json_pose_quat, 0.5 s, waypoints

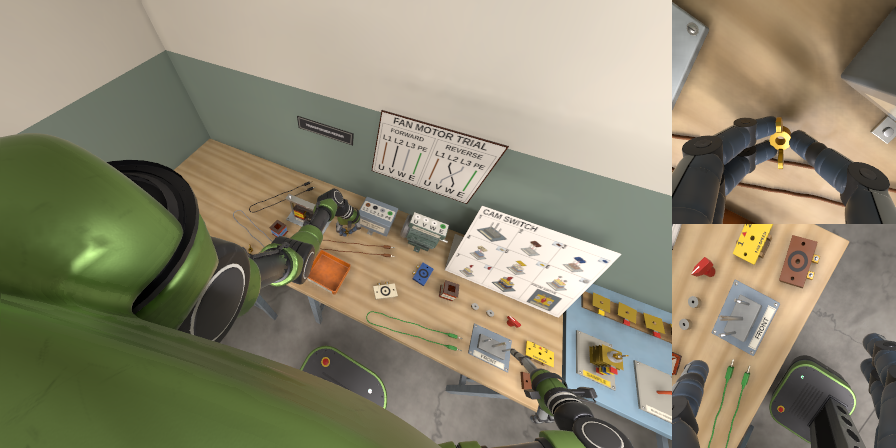R 339 -401 196, 22 -14 -97, -80 -59 -10, 126, tips 0 -75 146, 12 74 147, -12 74 147. L 604 268 31, 0 0 -100, 54 -84 0, 8, tips 0 13 145, 12 -13 147, -12 -12 147. Camera 94 34 983, 46 26 -85, 50 -87 0
{"right": {"position": [0.339, -0.401, 0.196], "rotation": [0.011, 0.882, -0.453, 0.131], "gripper": 0.126, "thumb": [0.000, -0.075, 0.146], "index": [0.012, 0.074, 0.147], "middle": [-0.012, 0.074, 0.147]}, "left": {"position": [0.604, 0.268, 0.031], "rotation": [0.001, -0.959, -0.283, 0.000], "gripper": 0.008, "thumb": [0.000, 0.013, 0.145], "index": [0.012, -0.013, 0.147], "middle": [-0.012, -0.012, 0.147]}}

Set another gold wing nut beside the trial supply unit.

{"right": {"rotation": [0.010, 0.884, -0.449, 0.132]}, "left": {"position": [0.604, 0.267, 0.015], "rotation": [0.001, -0.959, -0.283, -0.003], "gripper": 0.000, "thumb": [0.000, 0.012, 0.145], "index": [0.012, -0.012, 0.147]}}
